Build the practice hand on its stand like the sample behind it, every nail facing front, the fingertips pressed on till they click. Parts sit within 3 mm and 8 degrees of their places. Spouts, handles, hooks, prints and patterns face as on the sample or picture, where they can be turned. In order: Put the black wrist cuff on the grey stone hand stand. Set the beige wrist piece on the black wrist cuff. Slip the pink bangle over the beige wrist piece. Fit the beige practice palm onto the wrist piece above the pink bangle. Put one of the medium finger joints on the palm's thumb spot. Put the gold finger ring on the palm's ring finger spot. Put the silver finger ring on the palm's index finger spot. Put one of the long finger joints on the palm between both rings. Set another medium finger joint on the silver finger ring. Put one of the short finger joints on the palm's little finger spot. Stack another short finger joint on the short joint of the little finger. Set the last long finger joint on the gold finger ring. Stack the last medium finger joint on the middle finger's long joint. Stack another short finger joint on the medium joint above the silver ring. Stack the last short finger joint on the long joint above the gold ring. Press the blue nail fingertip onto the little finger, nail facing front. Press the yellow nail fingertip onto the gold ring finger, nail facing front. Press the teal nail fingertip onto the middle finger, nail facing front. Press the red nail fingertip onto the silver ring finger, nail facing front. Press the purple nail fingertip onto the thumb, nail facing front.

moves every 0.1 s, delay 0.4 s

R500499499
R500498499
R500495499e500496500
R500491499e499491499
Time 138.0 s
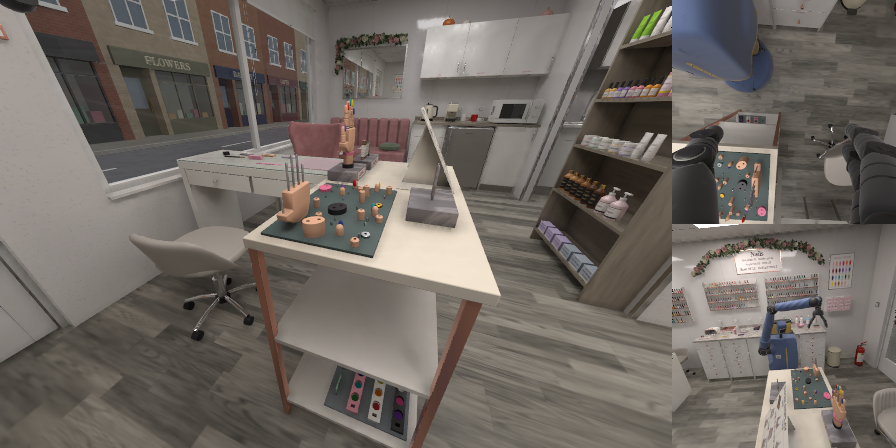C528 R423481312500600500406500534152t500408677i515590678m485590678e524429254

R500486498e499486499
R500483499e499483500
R500479499e500480501
R499476499e501479503
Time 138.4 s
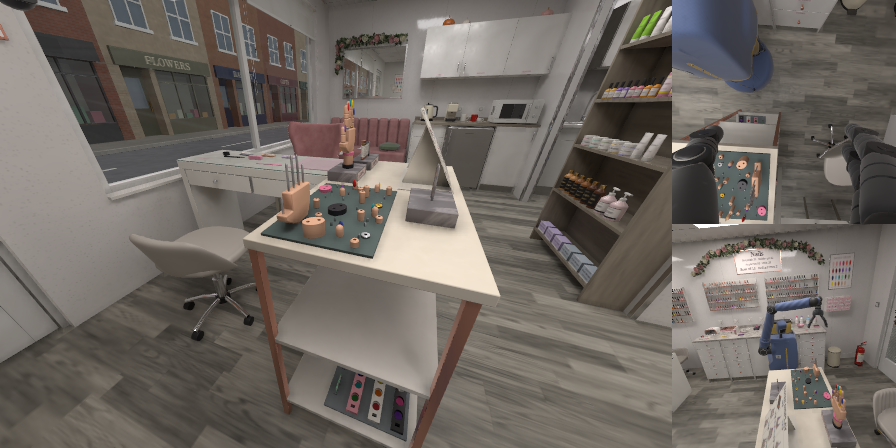C528 R423480312500600500406500534152t500408677i515590678m485590678e524430255

R499472499e503479506
R500472499e503479505
R500476498e501479502
R500478498e499479500
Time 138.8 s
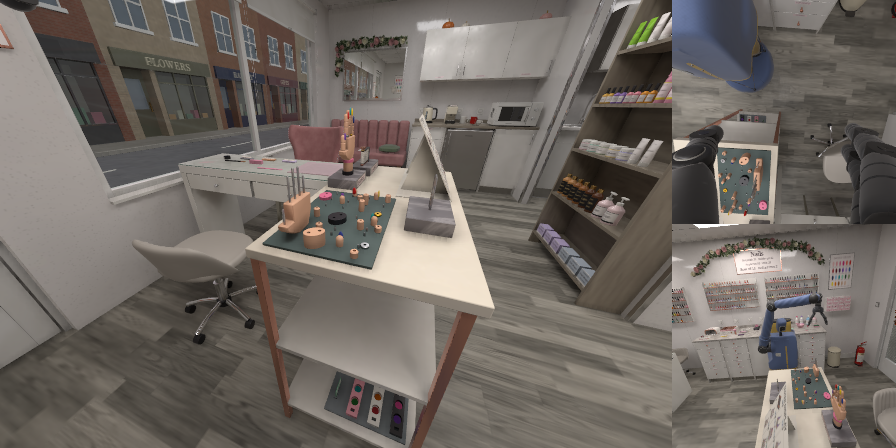C528 R423480312500600500406500534152t500408677i515590678m485590678e524429255

R499478498e499479500
R499477499e500478501
R500477499e500478501
R500476499e501478501
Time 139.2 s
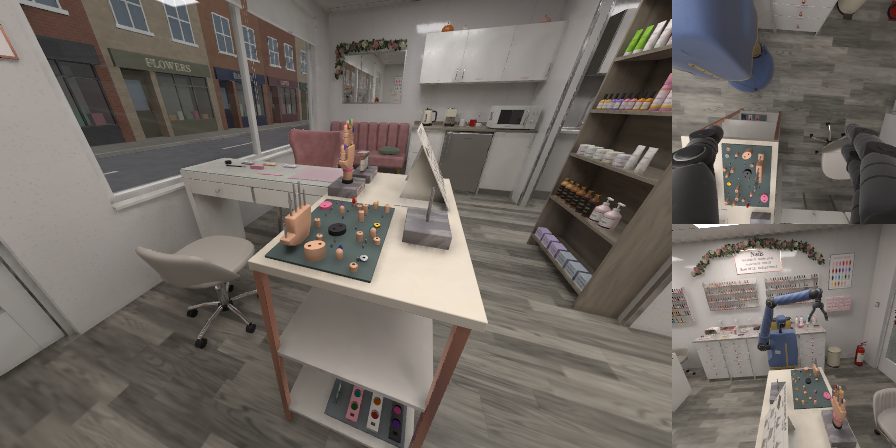C528 R423479312500600500406500534152t500408677i515590678m485590678e525429256

R500477499e500478500
R500479499e499478499
R500478499e499478500
R499478498e500478500
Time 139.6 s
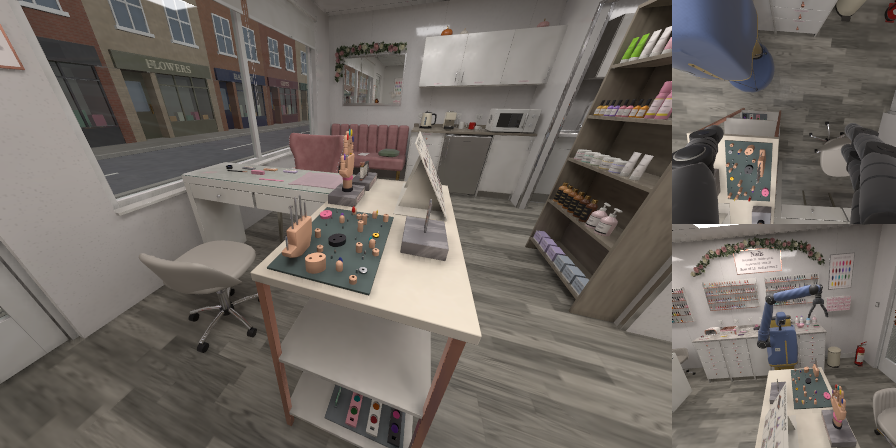C528 R423479312500600500406500534152t500408677i515590678m485590678e525431256

R499477498e500479501
R500477498e500479501
R500477499e501479502
R500479499e500479501
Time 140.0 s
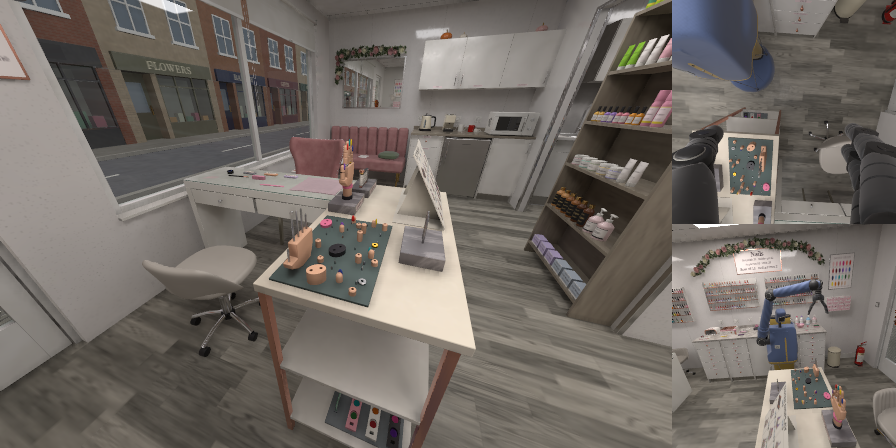C528 R423479312500600500406500534152t500408677i515590678m485590678e525430256

R500478499e500479501
R500479499e499478499
R500477498e500478501
R499477498e500478500
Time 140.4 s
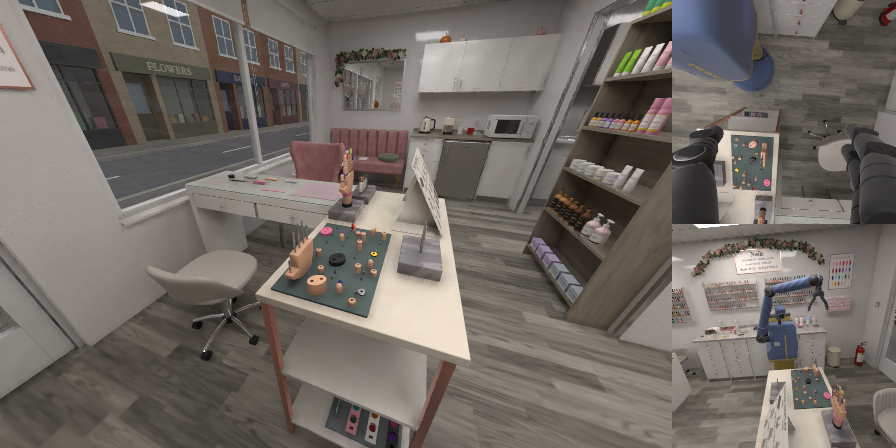C528 R423479312500600500406500534152t500408677i515590678m485590678e525430256

R499478499e500479500
R500478499e500479501
R500477498e500479501
R500477498e500479501
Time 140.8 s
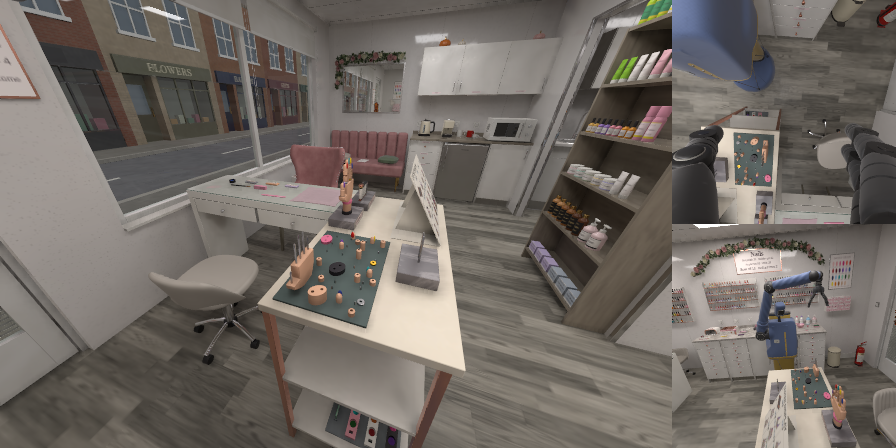C528 R423479312500600500406500534152t500408677i515590678m485590678e525430256

R500477498e500479501
R500479499e499479500
R499481499e498478497
R499484499e496478494
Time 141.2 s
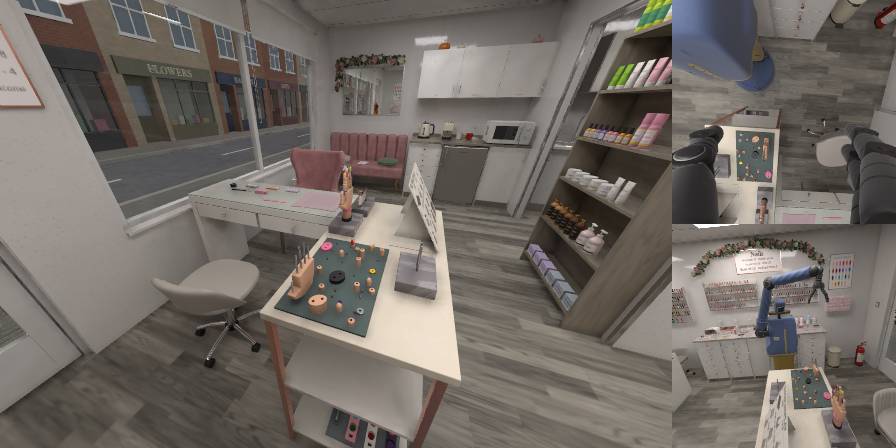C528 R423479312500600500406500534152t500408677i515590678m485590678e525429256

R500489498e497485496
R500494498e499493500
hold
hold
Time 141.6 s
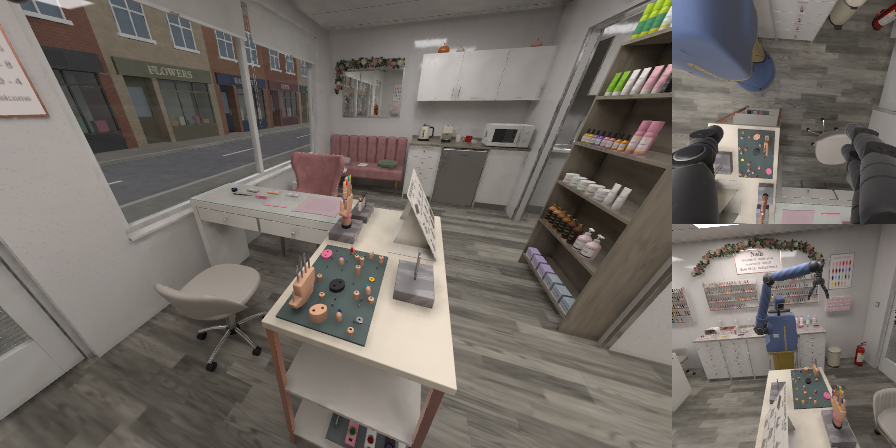C528 R423480312500600500406500534152t500408677i515590678m485590678e525430255

R500498499
hold
hold
B500500504
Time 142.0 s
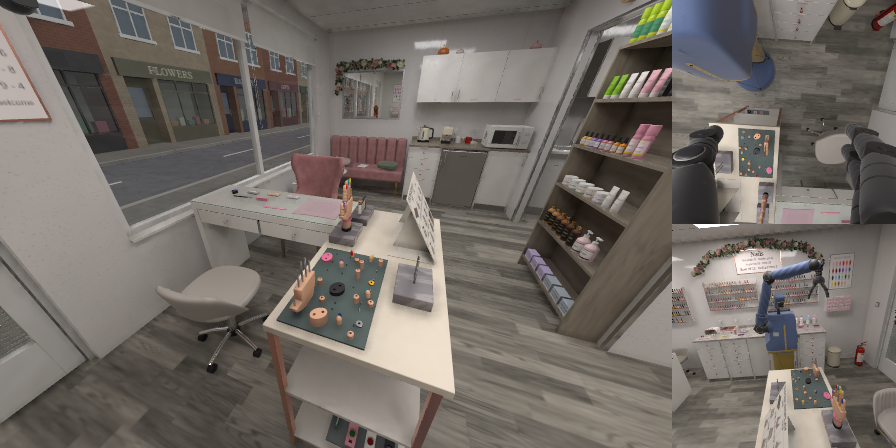C528 R423481312500600500406500534152t500408677i515590678m485590678e524429254

B500500517
B500500535
B500500550
B500500560
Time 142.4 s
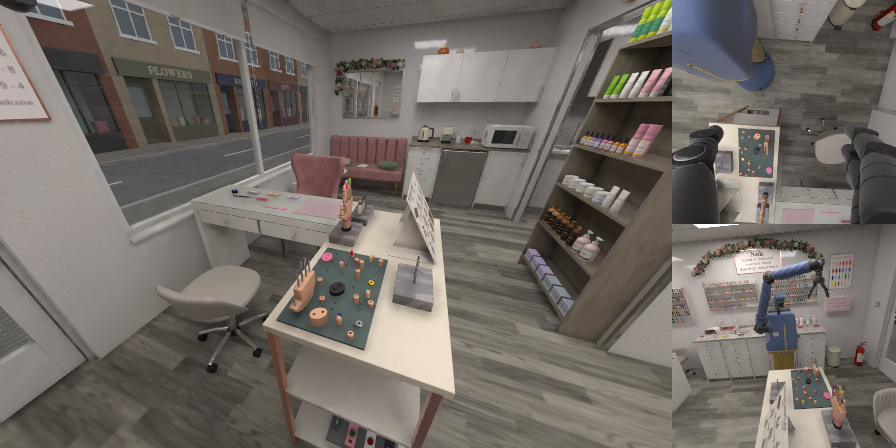C528 R423481312500600500406500534152t500408677i515590678m485590678e524429254

B500500560
B500500553
B500500537
B500500518
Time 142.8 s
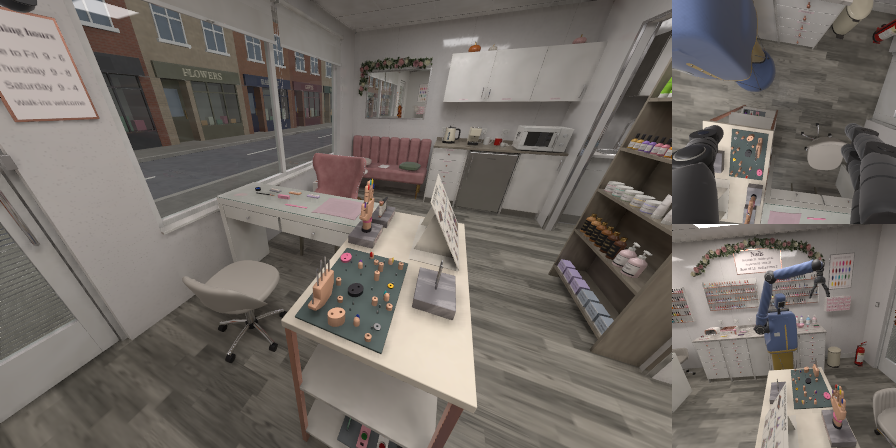C528 R423481312500600500406500534152t500408677i515590678m485590678e525429254

hold
hold
hold
hold
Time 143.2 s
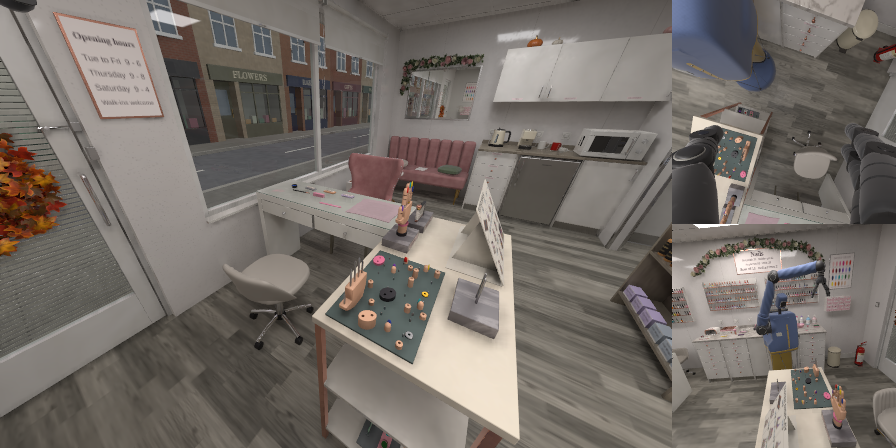C528 R423481312501600500406501534152t500408677i515590678m485590678e524429254

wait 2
R500499499500501500500
R501498499499504501500
R501497500498507502500
R502495501497510503500
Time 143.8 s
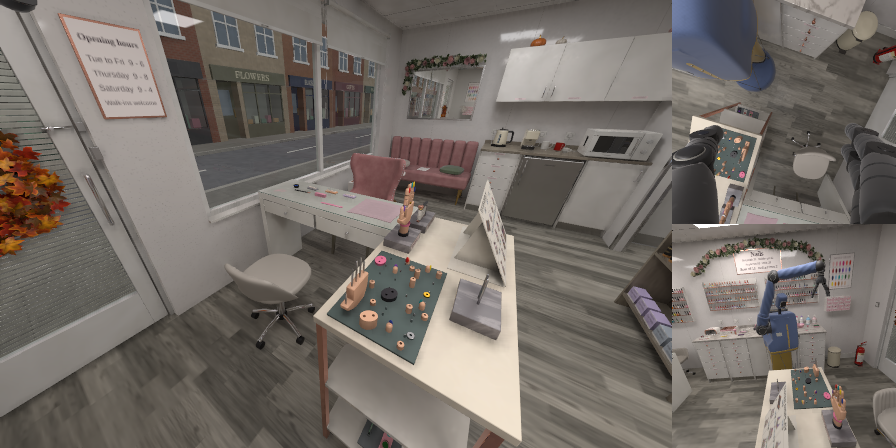C528 R423481312500600500406500534152t500408677i515590678m485590678e524429254

R502494502497513504500
R502493502496516505500
R503492503495519506500
R504491505493521506500
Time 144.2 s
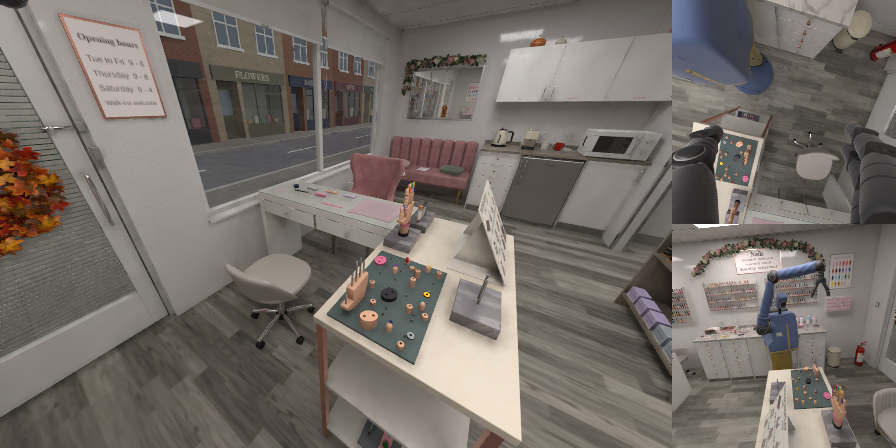C528 R423480313499600498409500541152t500408677i515590678m485590678e525429255

R505491508492524506500
R506490511491527507500
R506488513490530508500
R507487515489531508500
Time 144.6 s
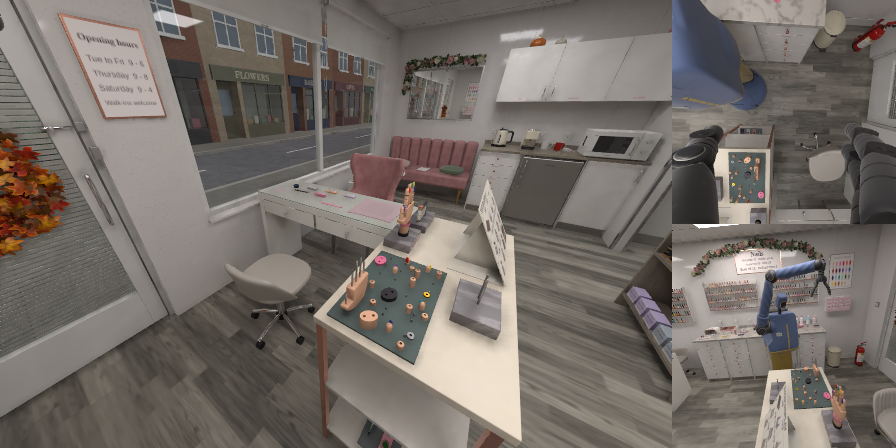C528 R424477314490599493422497562152t500408677i515590678m485590678e531428257

R509488519487533507500
R511488523486536507500
R513488527485537507500
R515489530483539507500
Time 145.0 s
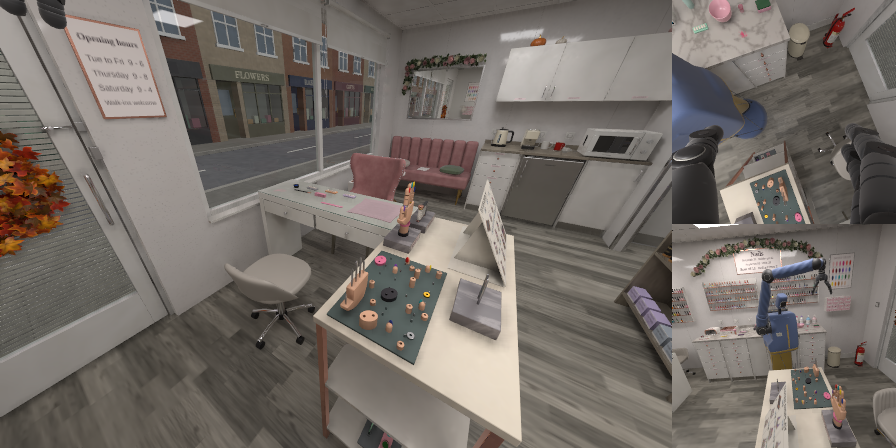C528 R426473319476596485452502588152t500408677i515590678m485590678e542428261

R518490534481540507500
R521492539480541507500
R526495543479542507500
R530498546478543507500
